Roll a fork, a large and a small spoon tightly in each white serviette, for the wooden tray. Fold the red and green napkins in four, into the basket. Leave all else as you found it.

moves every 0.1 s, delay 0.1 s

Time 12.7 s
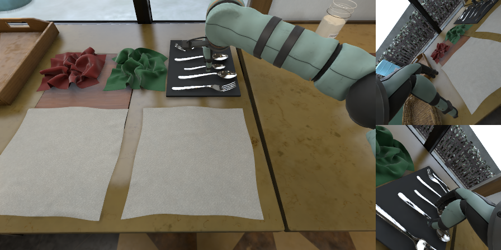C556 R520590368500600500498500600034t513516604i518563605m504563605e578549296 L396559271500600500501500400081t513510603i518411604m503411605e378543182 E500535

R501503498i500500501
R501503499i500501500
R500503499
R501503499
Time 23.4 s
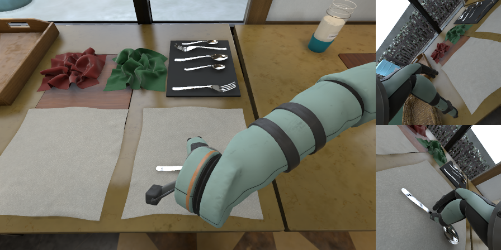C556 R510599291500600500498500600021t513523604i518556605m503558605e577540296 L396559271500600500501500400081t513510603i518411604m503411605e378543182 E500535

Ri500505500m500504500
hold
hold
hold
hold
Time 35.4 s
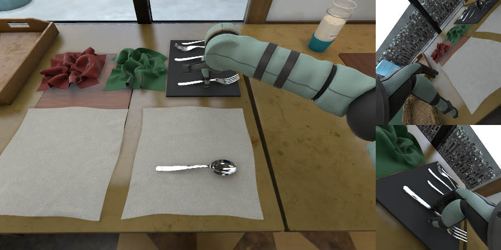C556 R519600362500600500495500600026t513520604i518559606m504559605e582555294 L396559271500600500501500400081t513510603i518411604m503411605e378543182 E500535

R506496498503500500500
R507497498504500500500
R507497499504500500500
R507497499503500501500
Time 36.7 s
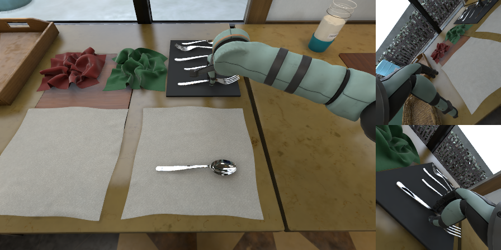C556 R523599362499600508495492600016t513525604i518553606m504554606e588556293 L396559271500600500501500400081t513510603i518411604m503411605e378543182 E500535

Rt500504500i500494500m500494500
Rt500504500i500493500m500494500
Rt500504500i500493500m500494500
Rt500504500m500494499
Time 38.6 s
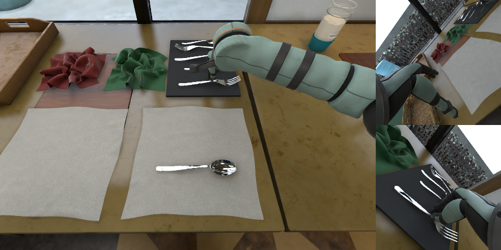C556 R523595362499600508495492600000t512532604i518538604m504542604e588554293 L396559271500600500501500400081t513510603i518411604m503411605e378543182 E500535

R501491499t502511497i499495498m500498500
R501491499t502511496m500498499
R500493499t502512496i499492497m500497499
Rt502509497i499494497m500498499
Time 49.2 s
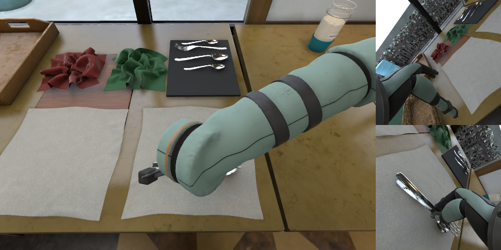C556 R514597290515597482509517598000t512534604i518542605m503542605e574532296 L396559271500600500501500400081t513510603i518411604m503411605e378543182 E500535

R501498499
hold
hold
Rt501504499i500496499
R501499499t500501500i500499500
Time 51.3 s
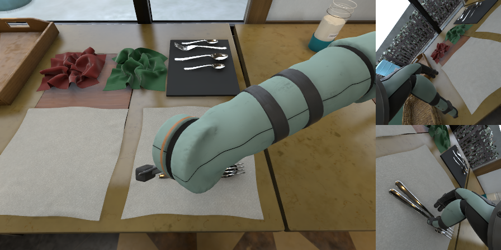C556 R514594290515597482509517598027t513520605i518559605m503559605e574528295 L396559271500600500501500400081t513510603i518411604m503411605e378543182 E500535

R502489508
R502491515
R503492518
R504493520501500500500
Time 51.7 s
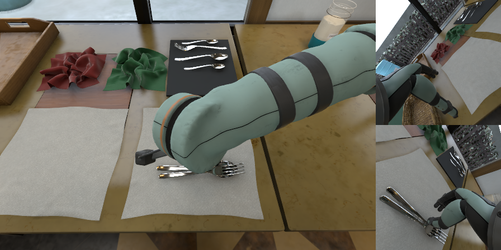C556 R514590296515597481509517598027t513520605i518559605m503559605e577527295 L396559271500600500501500400081t513510603i518411604m503411605e378543182 E500535

R504495530502499501500e512515500
R505497540503498503500e516523500
R507499545504498503500e516525500
R507499546504498503500
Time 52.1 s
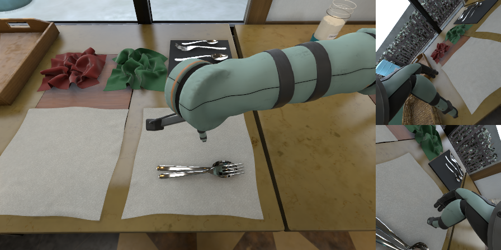C556 R516589313513598485507514599027t513520605i518559605m503559605e583535295 L396559271500600500501500400081t513510603i518411604m503411605e378543182 E500535

R507498546504497504500
R507498546505497504500
R507499545505497503500
R506499545504497503500
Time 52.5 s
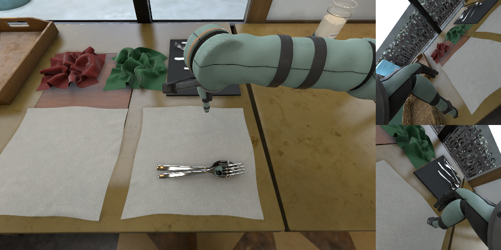C556 R518589333509599490502510599027t513520605i518559605m503559605e586542294 L396558271500600500501500400081t513510603i518411604m503411605e378543182 E500535

R506498546504497504500
R507499546505498504500
R506499546505498504500
R506498546505497503500
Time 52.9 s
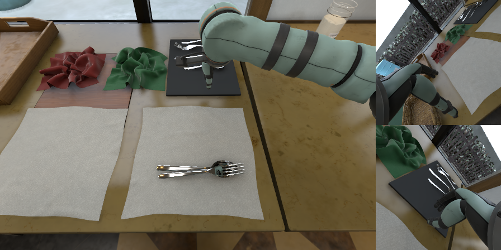C556 R520589354504600495499505600027t513520605i518559605m503559605e583548295 L396558271500600500501500400081t513510603i518411604m503411605e378543182 E500535

R506498545505497503500
R506499543505498503500
R504502530
R502505517502499501500
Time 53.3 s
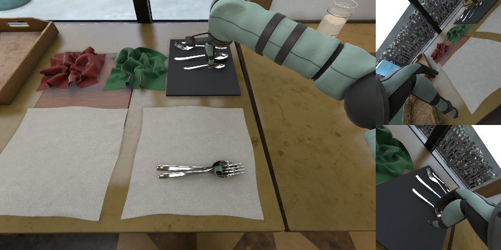C556 R522589372501600499495501600027t513520605i518559605m503559605e576550296 L396558271500600500501500400081t513510603i518411604m503411605e378543182 E500535

R502506511
R502507510
R501507510
R501506509
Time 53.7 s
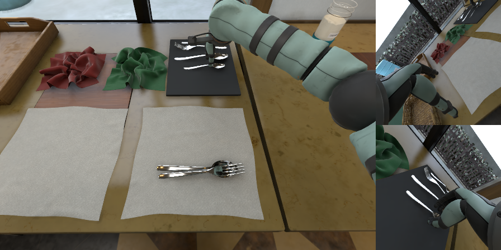C556 R522593377500600500495500600027t513520605i518559605m503559605e571551296 L396558271500600500501500400081t513510603i518411604m503411605e378543182 E500535

hold
R501499500
hold
hold
R500502499
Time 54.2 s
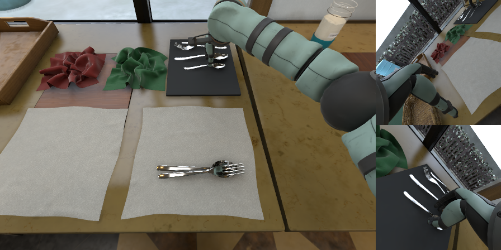C556 R522594379500600500495500600027t513520605i518559605m503559605e570552296 L396558271500600500501500400081t513510603i518411604m503411605e378543182 E500535

R500504499
R500505499
R500505499
R501504499
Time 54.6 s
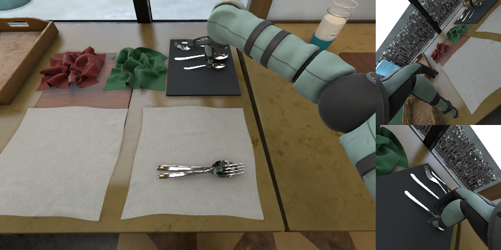C556 R522597379500600500495500600027t513520605i518559605m503559605e569553296 L396558271500600500501500400081t513510603i518411604m503411605e378543182 E500535

R501503499
R500502498
R500501498
R501501499
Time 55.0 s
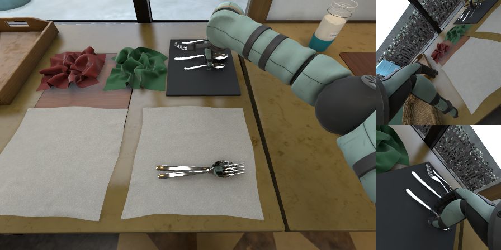C556 R522599379500600500495500600027t513520605i518559605m503559605e569554296 L396558271500600500501500400081t513510603i518411604m503411605e378543182 E500535

R501502499
hold
hold
hold
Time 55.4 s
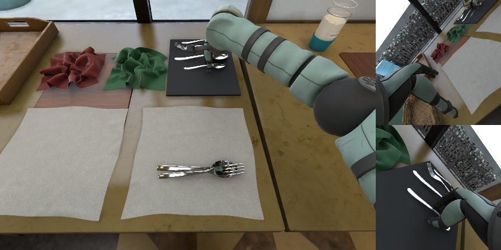C556 R522600379500600500495500600027t513520605i518559605m503559605e568554296 L396558271500600500501500400081t513510603i518411604m503411605e378543182 E500535

Rt500507500i500495500m501494500
hold
Rt500507500i500495500m500494500
Rt500506500i500495500m500494500
Rt500505500i500495500m500494500
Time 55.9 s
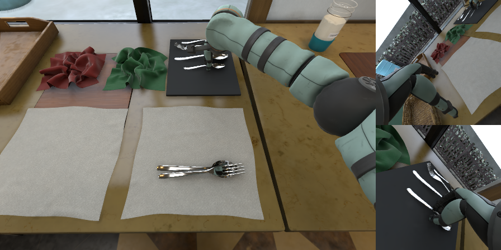C556 R522600379500600500495500600013t513527605i518553605m503552606e568554296 L396558271500600500501500400081t513510603i518411604m503411605e378543182 E500535

Rt500506500i500495500m500494500
Rt500506500i500495500m500494500
Rt500506500i500495500m500494500
Rt500505499i500494500
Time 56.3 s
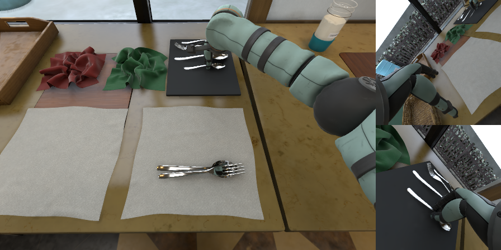C556 R522600379500600500495500600001t513533605i518547606m504545606e568554296 L396558271500600500501500400081t513510603i518411604m503411605e378543182 E500535

Rt500503499i500498500m500498499
Rt501507497i500496498m500498498
Rt501508497i500496497
Ri500495498m500498499
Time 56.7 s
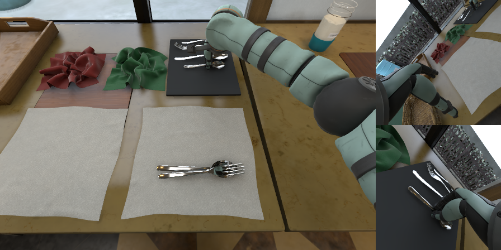C556 R522600379500600500495500600000t513537604i518545605m504543605e568554296 L396558271500600500501500400081t513510603i518411604m503411605e378543182 E500535

Ri500497499
Rt500504499
R501496498
R501493498t500503499i499498499
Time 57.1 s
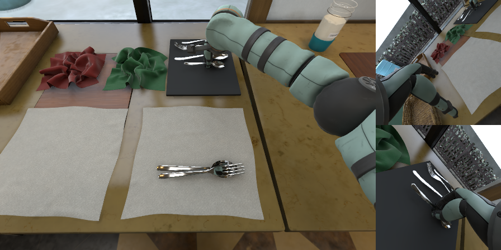C556 R522599379500600500495500600000t513537604i518545605m503542605e569554296 L396558271500600500501500400081t513510603i518411604m503411605e378543182 E500535

R501491498
R501491498
R501491499
R501491499
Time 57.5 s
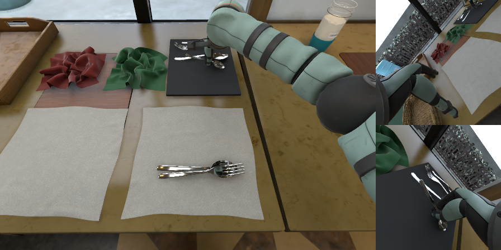C556 R522596379500600500495500600000t513537604i517545605m503542605e569553296 L396558271500600500501500400081t513510603i518411604m503411605e378543182 E500535

R501491498
R501490498
R501492498
hold
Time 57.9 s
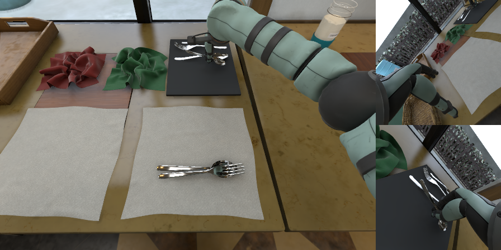C556 R522593379500600500495500600000t513537604i517545605m503542605e569551296 L396558271500600500501500400081t513510603i518411604m503411605e378543182 E500535

hold
R501498499
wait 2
R501495496
R500492493
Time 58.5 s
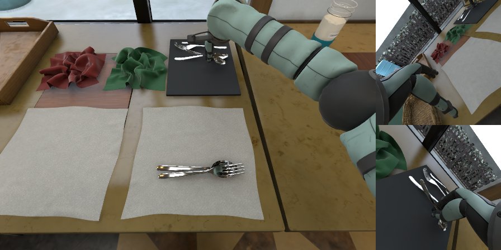C556 R522593379500600500495500600000t513537604i517545605m503542605e570551296 L396558271500600500501500400081t513510603i518411604m503411605e378543182 E500535

R500491492
R500491491
R500493488500500499500
R499495485500500497500e506496499
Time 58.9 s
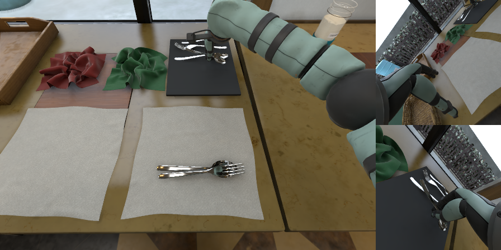C556 R522590376501600500495500600000t513537604i517545605m503542605e573550296 L396558271500600500501500400081t513510603i518411604m503411605e378543182 E500535

R499496484500500497500
R499495484500500497500
R499497484500500496500
R499497483500500496500
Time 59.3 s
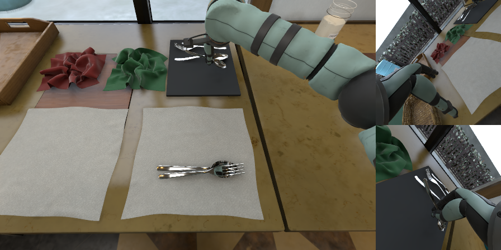C556 R521589370506600501495499600000t513537604i517545605m503542605e576549296 L396559271500600500501500400081t513510603i518411604m503411605e378543182 E500535

R499497478499500497500
R498498472498500498500
R498498470498500498500
R498499469499500498500
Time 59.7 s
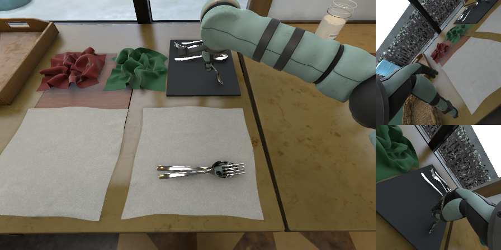C556 R520588360510600500495500600000t513537604i517545605m503542605e581549295 L396559271500600500501500400081t513510603i518411604m503411605e378543182 E500535

R499499469499500498500t501505499i500497499
R498499470498499498500
R498499470498499498500t501506498i500496499
R498499470498500497500m500498499
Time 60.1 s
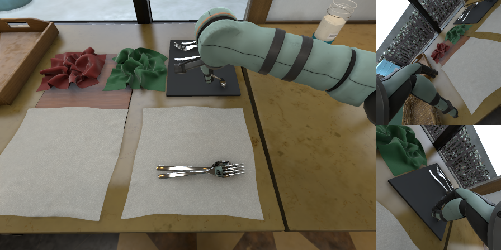C556 R519589347513599499494502600000t513537604i518545605m503542605e585548294 L396559271500600500501500400081t513510603i518411604m503411605e378543182 E500535

R498499470498500497500
R498498470498500498500
R498499469498500498500
R498499469498500498500
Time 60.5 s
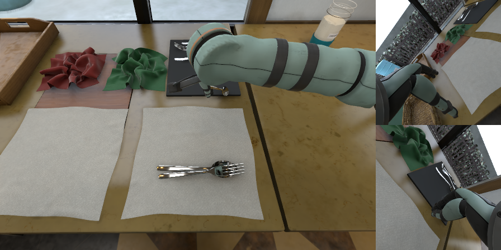C556 R519589334517599498494503600000t513538604i518545605m503542605e586545294 L396559271500600500501500400081t513510603i518411604m503411605e378543182 E500535

R498499470498500498500
R498498471499500498500
R498499470499500498500
R498498470498500498500
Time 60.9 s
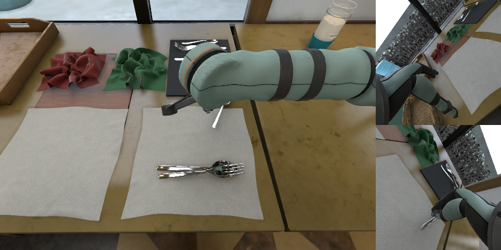C556 R518589321520598497494505600000t513538604i518545605m503542605e585540294 L396559271500600500501500400081t513510603i518411604m503411605e378543182 E500535

R498498470498499498500
R498499470498499498500
R498499470498500498500
R498499471499500498500t500503499i500498499m500499500
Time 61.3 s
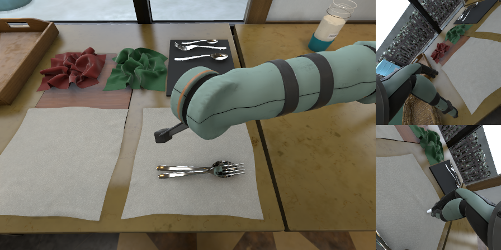C556 R517589308523597495493507599000t513538604i518545605m503542605e582534295 L396559271500600500501500400081t513510603i518411604m503411605e378543182 E500535

R499499477
R500500484499500499500
R500501486
R500501487
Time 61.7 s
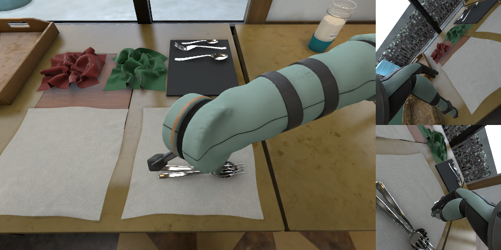C556 R516590299525597494493508599000t513537604i518545605m503542605e578530295 L396559271500600500501500400081t513510603i518411604m503411605e378543182 E500535

R500501486
R500501486
R500501487
R499501488
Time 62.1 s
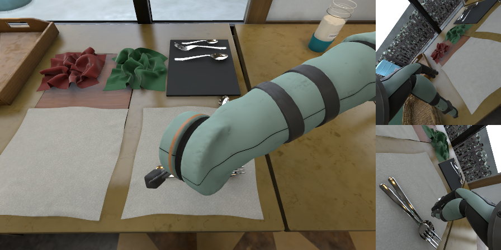C556 R516591293525597494493508599000t513537604i518545605m503542605e575528295 L396559271500600500501500400081t513510603i518411604m503411605e378543182 E500535

R500503491e495504501
R501504494e499508502
R501504496
R501504497
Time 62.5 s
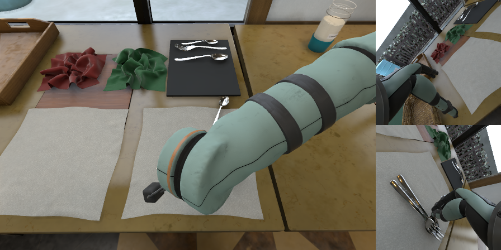C556 R516593290525597494493508599000t513537604i518545605m503542605e574529295 L396559271500600500501500400081t513510603i518411604m503411605e378543182 E500535

R501504497
R500504497
R500502497
hold
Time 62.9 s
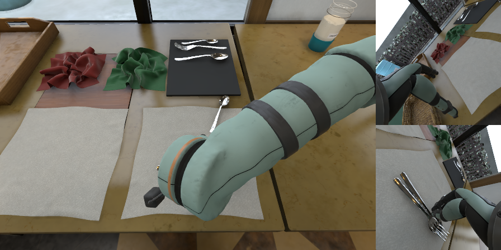C556 R516595289525597493493509599000t513537604i518545605m503542605e573530296 L396559271500600500501500400081t513510603i518411604m503411605e378543182 E500535

hold
hold
R503495505501497502500t500501500i500499500m500501500
R504491510502494504500t500490501i500508501m500510501
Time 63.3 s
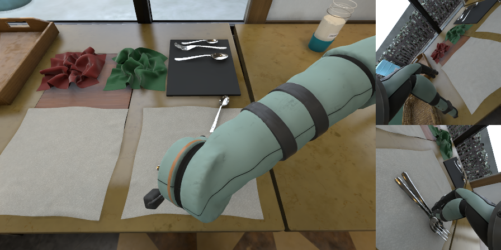C556 R516594290524597494491508599000t513537604i518545605m503543605e575531296 L396559271500600500501500400081t513510603i518411604m503411605e378543182 E500535

R505490511502493505500t500479501i501518501m499519501
R504491511501491505500t500476500i499519500m500521500
R505494515500488505500i499514499m501516499
R508497520500486504500t500491499m501508499
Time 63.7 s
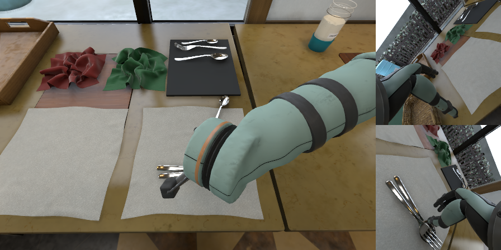C556 R517591296517599498476506597036t512515605i518564606m503563606e587538294 L396559271500600500501500400081t513510603i518411604m503411605e378543182 E500535

R510499523500484503500
R510499524499483503500e532530485
R509499523499483503500
R509499523499484503500
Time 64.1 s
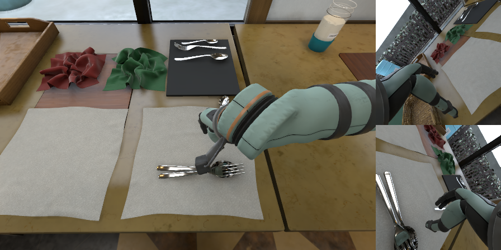C556 R521591307513599500453506588042t512512604i517566605m504566605e601549288 L396559271500600500501500400081t513510603i518411604m503411605e377543182 E500535

R509498523500484503500
R510498523500483503500
R510499523499483503500
R509499523499483503500
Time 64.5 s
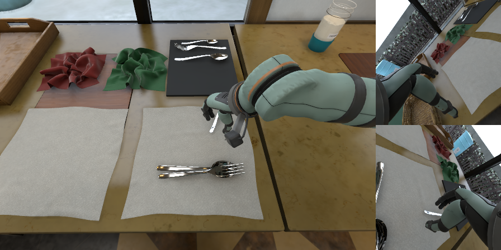C556 R524591317508600501433505574042t512512604i517566605m504566605e608554283 L396559271500600500501500400081t513510603i518411604m503411605e377543182 E500535

R509498523500484503500
R509499523500484503500
R509499523499483503500
R509498523499483503500
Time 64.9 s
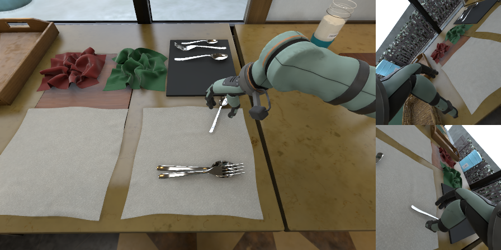C556 R528591328504600500416503555042t512512604i517566605m504566605e610557281 L396559271500600500501500400081t513510603i518411604m503411605e377543182 E500535

R509498523500484503500
R509499522500485503500
R507502516500490502500
R504506509
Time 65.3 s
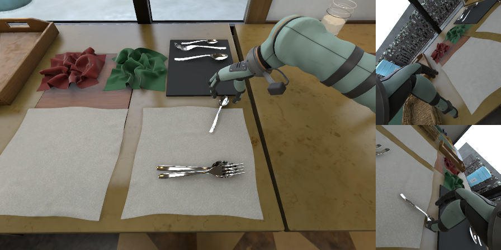C556 R531592337499600499407500536042t512512604i517566605m504566605e607559283 L396559271500600500501500400081t513510603i518411604m503411605e377543182 E500535

R503507506
R504506506
R503506506
R503506506
